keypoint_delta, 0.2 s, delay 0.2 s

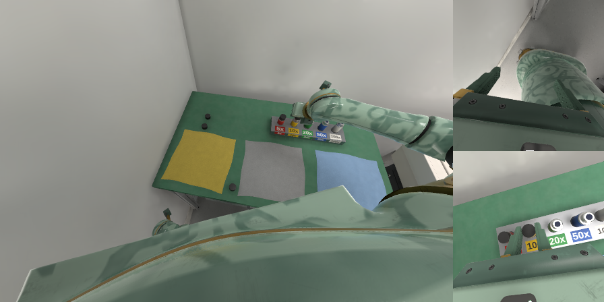R 308 487 437, 13 82 56, 98 0 -22, 26. L -204 792 -2, -1 100 0, 97 1 24, 110. Base. Camera 1351, 0 88 48, 100 0 0

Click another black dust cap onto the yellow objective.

R499504500525501496476501506 L500500500 B500500500
